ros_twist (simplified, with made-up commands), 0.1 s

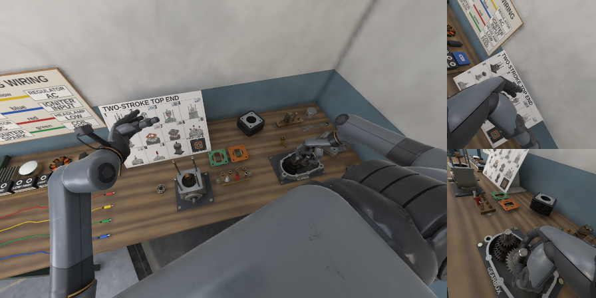R 269 -542 71, -25 30 -92, 94 29 -16, 13, tips 18 25 109, 26 65 110, 6 45 64, -14 43 56. L 549 0 356, 37 -92 -10, -83 -38 40, 96, tips 17 13 122, 29 -106 123, 6 -107 125, -18 -107 121. Base. Camera 112 -33 737, 48 -27 -83, -48 -88 0

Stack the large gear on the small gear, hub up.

right_twist: {linear: {x: 0.000, y: 0.000, z: -0.005}, angular: {x: 0.00, y: 0.00, z: 0.00}}
right_gripper: {position: 0.000}
right_thumb: {thumb_x: 0.000, thumb_y: 0.000, thumb_z: 0.000}
right_index: {index_x: 0.000, index_y: 0.000, index_z: 0.000}
right_middle: {middle_x: 0.000, middle_y: 0.000, middle_z: 0.000}
right_ring: {ring_x: 0.000, ring_y: 0.000, ring_z: 0.000}
left_twist: {linear: {x: 0.000, y: 0.000, z: 0.000}, angular: {x: 0.00, y: 0.00, z: 0.00}}
left_gripper: {position: 0.096}
left_thumb: {thumb_x: 0.000, thumb_y: 0.000, thumb_z: 0.000}
left_index: {index_x: 0.000, index_y: 0.000, index_z: 0.000}
left_middle: {middle_x: 0.000, middle_y: 0.000, middle_z: 0.000}
left_ring: {ring_x: 0.000, ring_y: 0.000, ring_z: 0.000}
cmd_vel: {linear: {x: 0.000, y: 0.000}, angular: {z: 0.00}}
